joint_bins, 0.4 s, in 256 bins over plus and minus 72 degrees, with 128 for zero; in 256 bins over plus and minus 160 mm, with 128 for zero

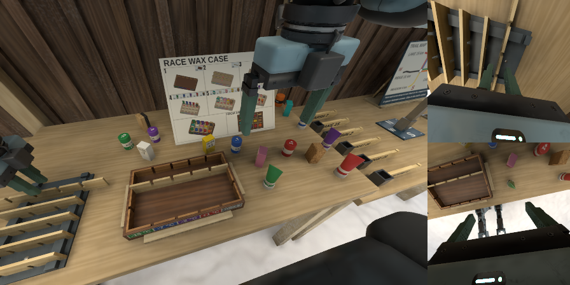R joints 155 45 -89 116 -57 101 -105, 390 -186 266, 0 0 -100, 0 -100 0, 110. L joints 127 60 -93 98 93 -92 -52, 528 360 74, 0 0 -100, 100 0 0, 25. Torso joints 344. Base. Head -16 45. Camera 213 -22 427, 68 -19 -71, -27 -96 0

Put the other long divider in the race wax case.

128 128 128 128 128 128 128 255 122 128 127 127 125 134 127 57 128 128 128 128 128 128
